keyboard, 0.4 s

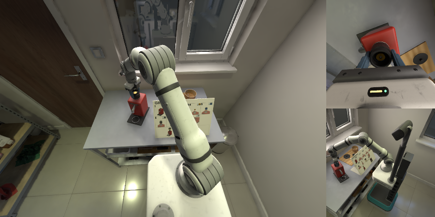R -206 572 592, 0 100 0, 49 0 87, 59. Base. Camera 1600, 0 78 62, 100 0 0

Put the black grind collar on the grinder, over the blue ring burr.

> s1 e47 x6
